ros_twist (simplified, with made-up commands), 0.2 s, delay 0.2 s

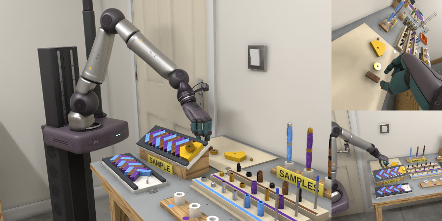R 559 128 916, 0 0 -100, 95 -30 0, 11, tips 15 29 124, 16 65 125, 6 44 74, -10 40 66, -21 39 60. Base. Camera 1246 -856 1295, -64 74 -22, 76 65 -4

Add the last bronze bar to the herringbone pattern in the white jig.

twist: {linear: {x: -0.003, y: -0.003, z: -0.005}, angular: {x: -0.01, y: 0.01, z: -0.01}}
gripper: {position: 0.011}
thumb: {thumb_x: 0.000, thumb_y: 0.000, thumb_z: 0.000}
index: {index_x: 0.000, index_y: 0.000, index_z: 0.000}
middle: {middle_x: 0.000, middle_y: 0.000, middle_z: 0.000}
ring: {ring_x: 0.000, ring_y: 0.000, ring_z: 0.000}
little: {little_x: 0.000, little_y: 0.000, little_z: 0.000}
cmd_vel: {linear: {x: 0.000, y: 0.000}, angular: {z: 0.00}}
